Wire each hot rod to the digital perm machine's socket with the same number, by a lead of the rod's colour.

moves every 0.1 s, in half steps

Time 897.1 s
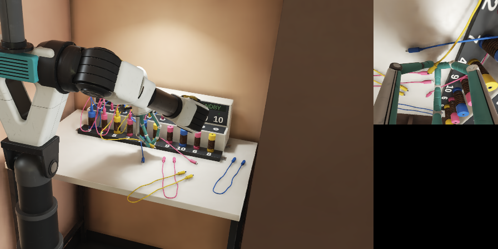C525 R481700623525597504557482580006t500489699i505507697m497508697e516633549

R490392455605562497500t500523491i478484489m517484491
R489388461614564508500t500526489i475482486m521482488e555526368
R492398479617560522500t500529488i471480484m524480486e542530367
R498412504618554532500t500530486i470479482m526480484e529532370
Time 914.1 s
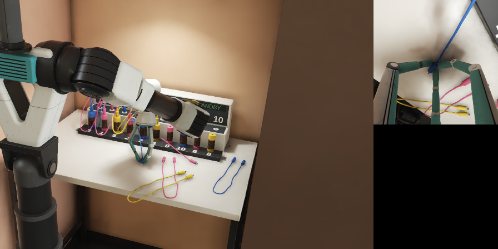C525 R475713610497597476600505508015t500484699i508508696m488507700e517635546

Ri503499503m504497500
R503526490t500498501i502498503m500499500
Rt500509497i495494498m513492494
Rt500520492i482487491m526485486
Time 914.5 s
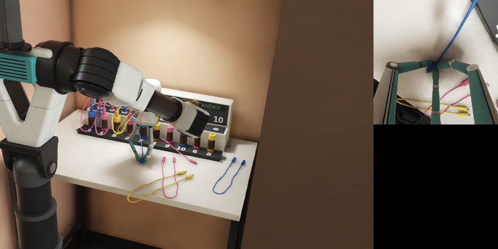C525 R475713610497597475600505508008t500484698i505505696m494504698e517635546

Rt500530488i472482484m534480480
hold
Rm530481483
hold
R505520492
R505512492
R505502492
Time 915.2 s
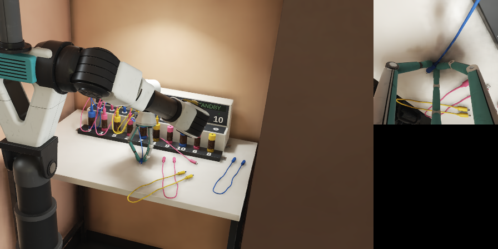C525 R475713610497597475600505508005t500485697i504505695m496504697e517635546

R505484492
R505464492e512482503
R500454496
R496456498t500520493i482486491m521484488
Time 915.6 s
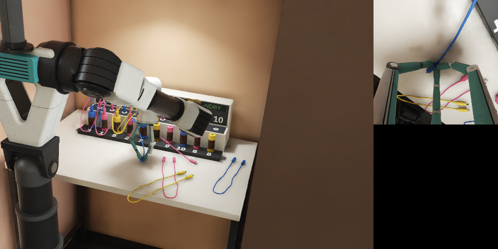C525 R476709609498597474600504508005t500486697i504506695m496505697e518633546

Rt500518494i484487492m520486489
R496486498
Rm520486490
R498496500
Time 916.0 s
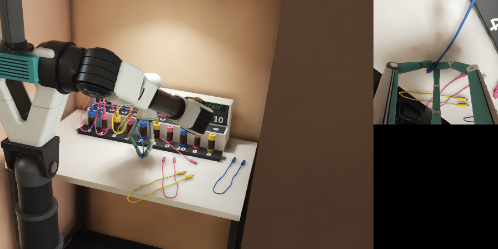C525 R476706609498597474600504508006t500485697i504506696m496505697e519632546

hold
hold
hold
R496478496514502495500
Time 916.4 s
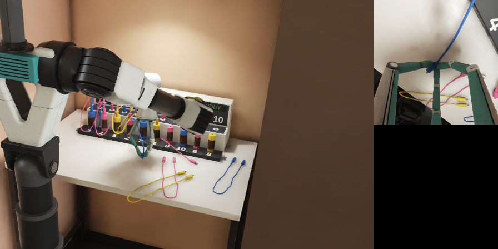C525 R476706609498597474600504508006t500486697i504506696m496505697e519632546

R497456492535502489500
R495422486564504481500
R494400481586506477500t500520493i482487491m521485488
R487398489598508476500t500519494i483488492m520486489e564482391
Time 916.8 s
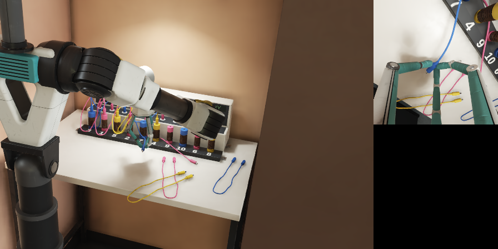C525 R476694610509599511599490504006t500486697i504506696m496505697e527631535

R480410504600506479500t500521492i480486490m522484487e542496403
R474428522598506480500t500525490i476484487m526482484e519518419
R468450543596504482500t500528489i473482485m530480482e496544433
R465468561598504482500e476562448
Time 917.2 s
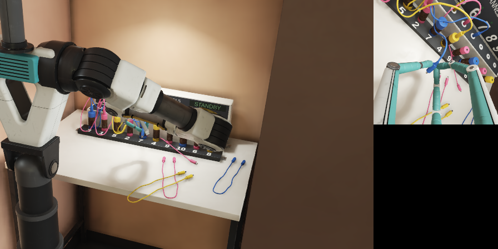C525 R474681618521576562598481491005t500486697i504506696m496505697e531633521

R462484569594502484500t500527489e462574457
R466496567582500485500e454580456
R473504562569498488500e448580455
R477506560563498489500e433590444
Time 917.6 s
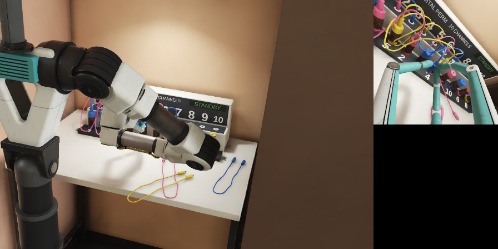C525 R470677631526539588596480481005t500486697i504506696m496505697e523646515

R487508563547498492500e426588447
R494510566e427576464
R505508561t500526490i474482486m529480483e445550483
R508506549t500518494i484488492m520485489e464530495
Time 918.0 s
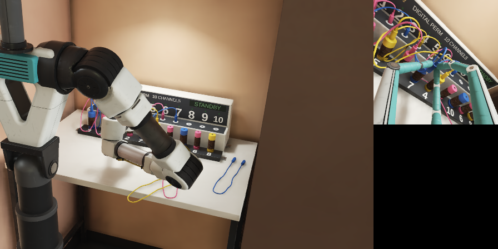C525 R469678642526524594596481478006t500486697i504506696m496505697e511659509

R505504531
hold
hold
hold
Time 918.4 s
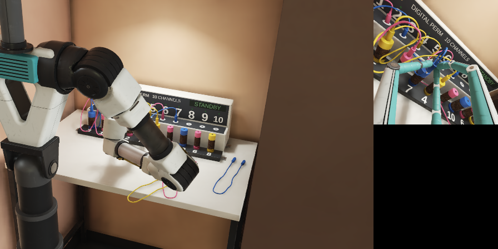C525 R470679645526524594596481478006t500486698i504506696m496505697e508661509

hold
hold
hold
R498498502e496504496
R497496508e490508495
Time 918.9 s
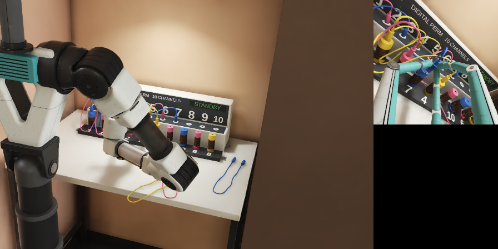C525 R470679646526524594596481478006t500486698i504506696m496505697e508661509

R497496516e482514498
R496494524e480514502
R500490524e482512504
R506488523e486508501
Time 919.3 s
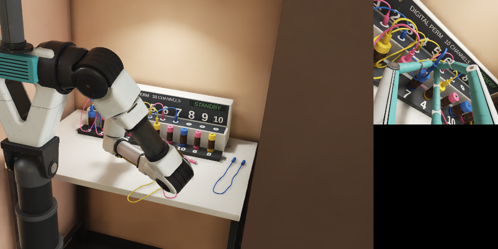C525 R470678649526524594596481478006t500486698i504506696m496505697e505664510

R509488515e488508497
R507492511e491508493
R504494504
hold
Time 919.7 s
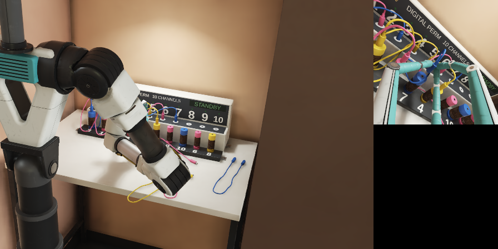C525 R471677651526524594596481478006t500486698i504506696m496505697e502666510

hold
hold
R498504498502500502500e493506491
R498510498502500504500e483512485
R496520498502502504500e478516480
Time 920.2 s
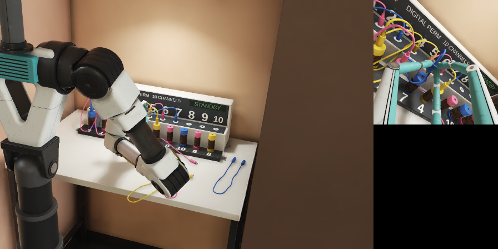C525 R471678651526524594596482478006t500486698i504506696m496505697e501667508

R498522498502502504500e476516480
R496526498e475516482
R498524500e475516482
R498518498e477514482
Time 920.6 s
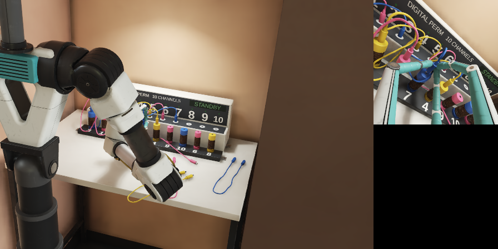C525 R471682651526523594596484477006t500486698i504506696m496505697e496669506

R498514498e479512484
Rt500522492i480485489m523484487e487508489
Rt500525490i476483487m526482485
Rt500528488i473481484m529480482
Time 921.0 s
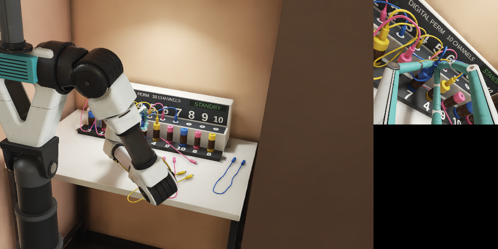C525 R471683651526523594596484477006t500486698i505506696m497505697e493671504

Rt500528489
Ri473481485
hold
R500508500t500535484i464476477m537475474
R502512498t500537483i462475476m539474473e491504491
R502516498i462475475m539474472e483508487
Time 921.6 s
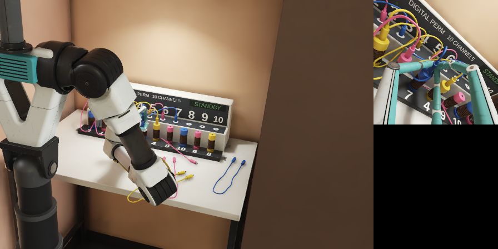C525 R471683651526523594596484477005t500486697i504506696m498505697e493671504

R502520498e477512484
R502522498e477512484
R502524498e475512484
R504524498t500537483e479508486
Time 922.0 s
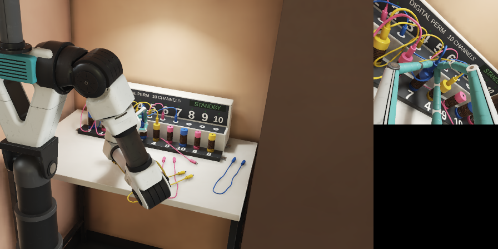C525 R471684651526522594596485477005t500487697i505506696m498505697e489673502

hold
hold
R504522500
hold
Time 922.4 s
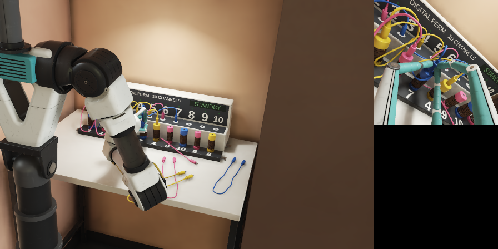C525 R471684651526522594596485477005t500487697i505506696m499505697e487674501

hold
R502518502t500534484m537474473e492504495
R502518502t500533484m538474472e486506495
Rt500533485e486506495
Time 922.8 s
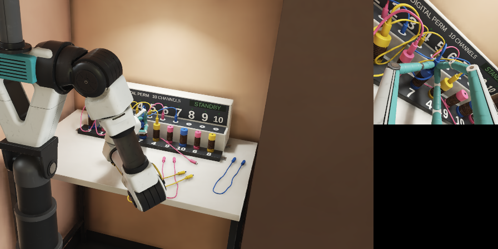C525 R471685651526522594596485477003t500490695i505506696m499505697e486675500

hold
R504518502
hold
hold
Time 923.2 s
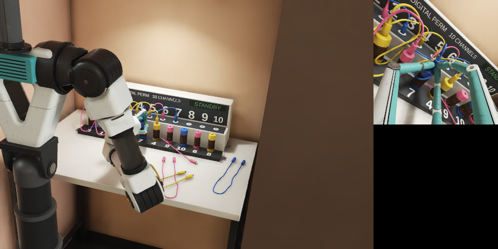C525 R471686651526522594596485477003t500490695i505506696m499505697e485675499

R502506504t500530487i464476477m535475476e496502498
R499488510t500520492i467480481m532479479e490504501
R496484506t500511496i476486488m522484486e490504499
Rt500495503i495497498m502496497
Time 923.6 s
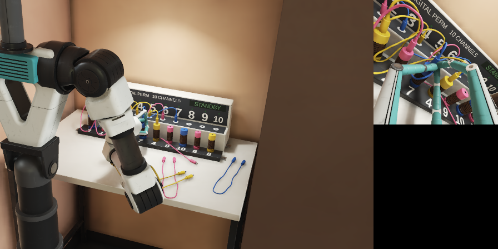C525 R472686651526524594596484477000t500499693i506503696m499504697e483676499

Rt500484506i509505503m487504502
Rt500483507i510506504m484505503
Rt500480507i509505503m484505503
Rt500478508m487504503
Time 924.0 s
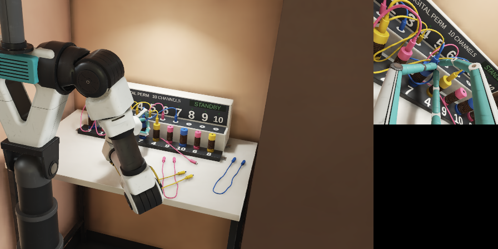C525 R473686650527524593596484477014t500495695i515509700m484509699e483676499

Rt500475508m496501501
R489494507t500473508m502499500
R486492503t500471507e494502496
R482486494t500468507i501501500e489504487
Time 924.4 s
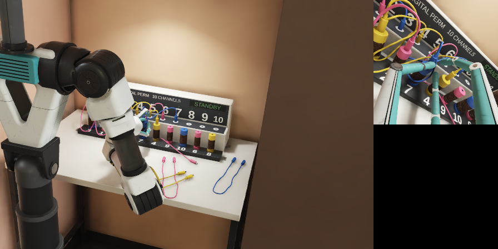C525 R473686649527524593596484476019t500492697i516509700m481510700e483676498

R476478478t500468506
R469470459
R474468432497500494500t500501500
R476470406487500485500t500516498e522490436
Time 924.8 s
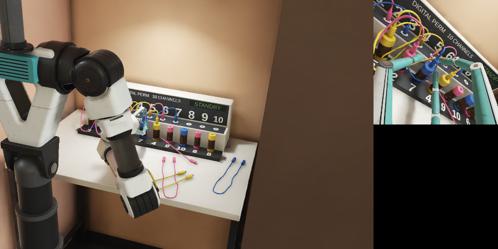C525 R470683645526524594596484477040t500461703i517510700m482510700e481676493

R477482396463498459500t500517497e533486461
R481498398437494434500e532488501
R480512402417488419500t500504499e523494534
R482520404405480416500e509498557
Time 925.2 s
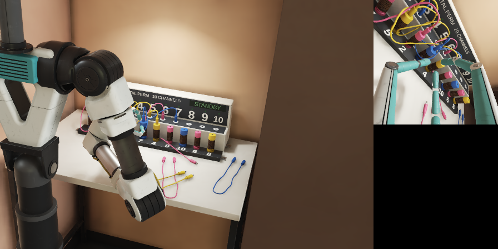C525 R467682626534540585586450490028t500479700i517510700m482510700e486675490

R486520408399472419500e504500573
R493520413396466427500e503498585
R509520422395458435500e513490587
R526520430396452445500e529482581
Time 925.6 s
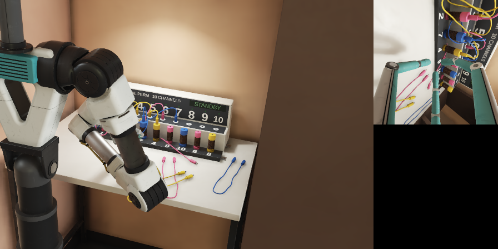C525 R467688610544566561554426540027t500480700i517510700m482510700e487674502

R558520435401438457500e570462548
R590522437406426470500e613440512
R625524445411414480500
R647524452417408489500
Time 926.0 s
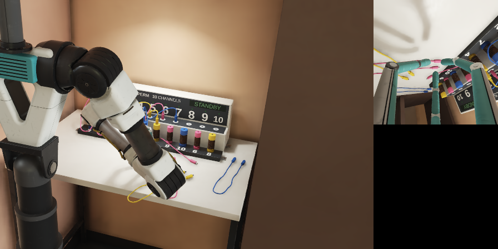C525 R479693598541584536513455588027t500480700i517510700m482510700e503666506

R656522461422404495500
R651522467430404502500
R627532473443418505500
R594544480457438506500
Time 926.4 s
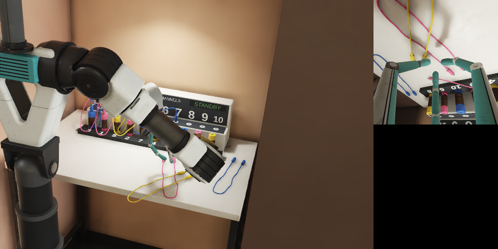C525 R505699591528594517461495592027t500480700i517510700m482510700e527644500

R553546487475462506500
R523540494488482503500
R504524496
hold
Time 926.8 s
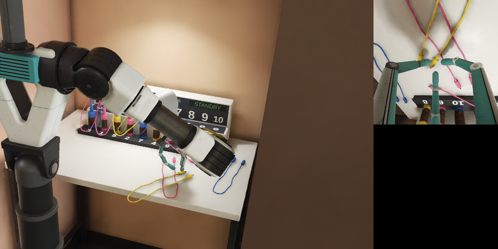C525 R511706589523597511446504584027t500480700i517510700m482510700e531640498

hold
hold
R510500503493494513500
R519502510486488525500
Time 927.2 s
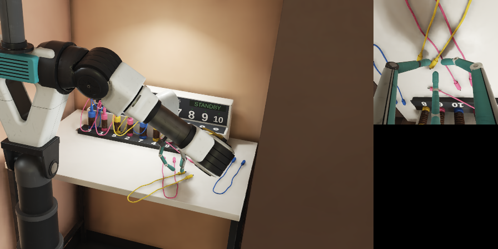C525 R512707589520598509445504583027t500480700i517510700m482510700e531639498

R527510512485486531500
R521522512487488529500
R512526505
R504522500495496510500
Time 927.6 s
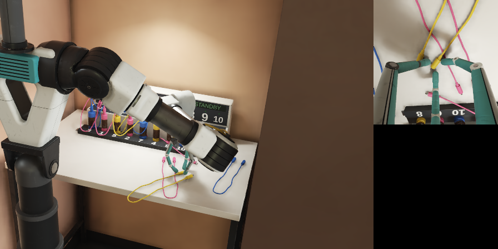C525 R515711591505600503439501579027t500480700i517510700m482510700e533636499

R494514497
R491504493500500500500
R485500489
R479498484
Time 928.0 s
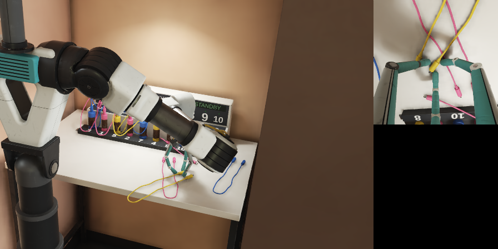C525 R513712590504600503439500579026t500480700i515510699m482510700e533637499

R481498484
R483498488i503500501
hold
hold
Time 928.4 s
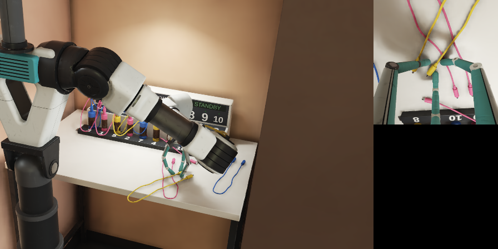C525 R511712588504600503439500579026t500480700i516510699m482510700e533637498

Ri503500501
hold
Ri504500501
hold
R496500498503502492500
R494500497508506481500i504501501
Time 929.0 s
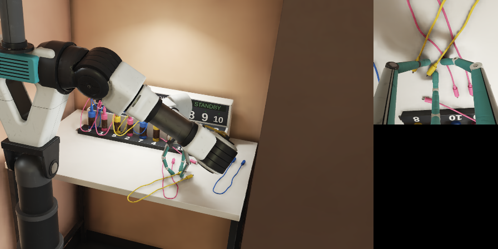C525 R511712588506600504440501580027t500480700i517509699m482510700e532637498

R492504497514510473500
R492514497517510469500
R496522500514508475500i503502501
R498530500
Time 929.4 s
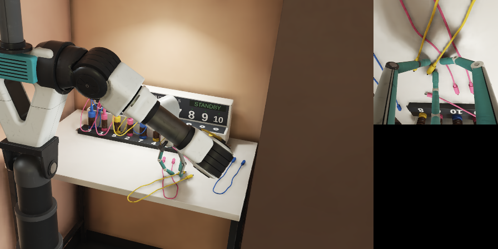C525 R510712589521597511444502583026t500480700i518506697m482510700e530640496

R504530500t500506500i499503503m505497500
Ri504507504
R508528499m505497500
Rt500506500m505497500
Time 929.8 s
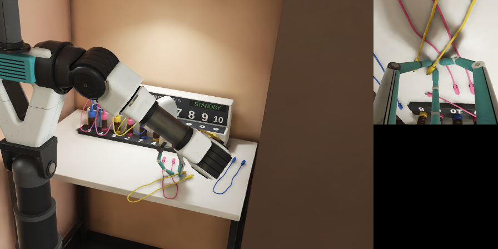C525 R510712588522597512444503583020t500483700i517507696m487507700e530641496

Rt500506500m506497500
Rt500502499i504505504m503499499
Rt500513495i490496499m516491493
Rt500524490i477488493m528483485
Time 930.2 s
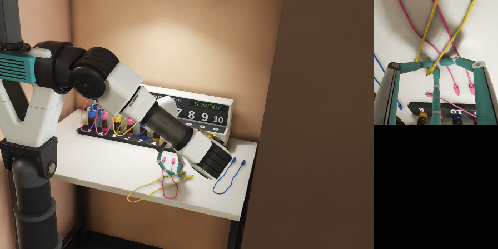C525 R510713588522597512444503583012t500487698i514506694m496507698e530641496

Rt500531487i468484488m535478479
Rm526479483
Rt500524490i476487490
hold
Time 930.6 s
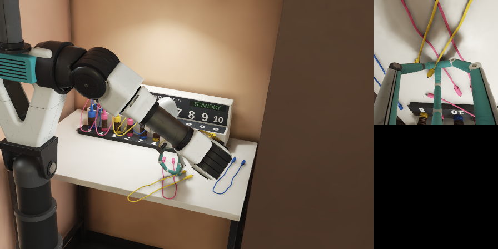C525 R511713588523597512445503583002t500492696i508504693m502505695e530641496

hold
hold
R502516502
R502508502
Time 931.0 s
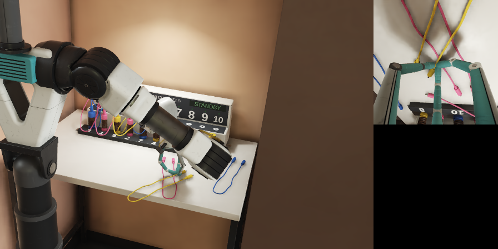C525 R511713588523597512445503583002t500492696i508503693m502505695e530641496

R502492502
R502472500
R502458500
R498456500t500521492i479490492m520481487
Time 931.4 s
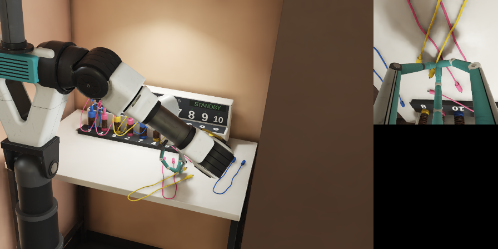C525 R512710589523597511445503583003t500493696i509503694m503506696e531640496

R496466500t500515495i485494495m514484491
Rt500516495
Rm515484491
Rt500517494i484493495
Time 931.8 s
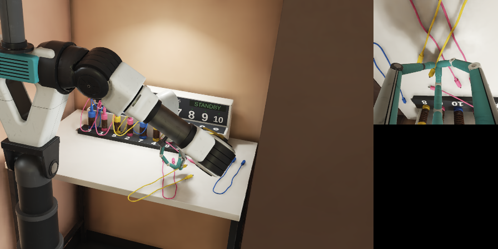C525 R512706589523597511445503583003t500492697i509503695m502506696e531639497

Rm516483490
Rt500518494i483492494
hold
R496500498t500518493m517483489
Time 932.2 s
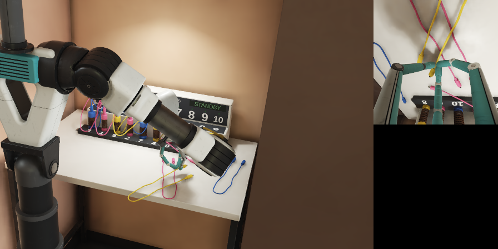C525 R512706589523597511445503583003t500493698i509503695m502506697e531639497

R496508498i482492493m517482489
R496516498
R498524498
R498526500i483492494m517484490
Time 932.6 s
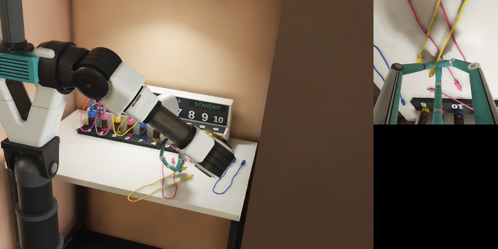C525 R512709589523597512445503583003t500493698i509503695m503506697e531640497

Rt500509496i490496497m508490494
Rt500492500i505504502m488501500
Rt500480502i515510504m475509503
Rt500479502i517511504m475509503
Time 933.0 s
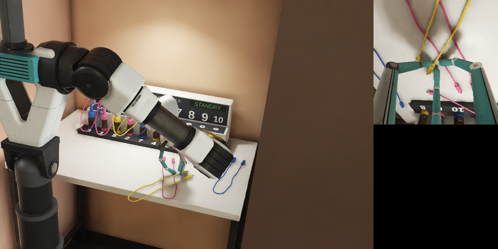C525 R512711589523597512445503583026t500478699i516509698m485511699e530640496

R498498498m484507502
R496500498t500496500i510506502m494501500
Ri509506502
Rt500501500i510506502
